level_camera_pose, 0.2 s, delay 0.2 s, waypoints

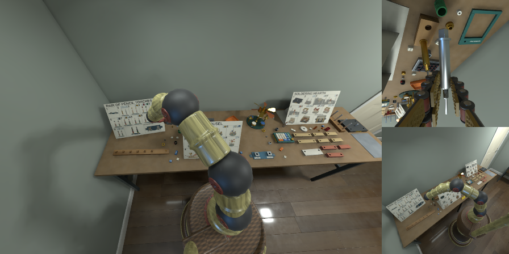R -64 735 648, 55 66 50, -53 -18 83, 17. Base. Camera 937, 0 79 61, 100 0 0
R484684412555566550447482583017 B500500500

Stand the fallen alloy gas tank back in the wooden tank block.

R484685412559556559438483577009
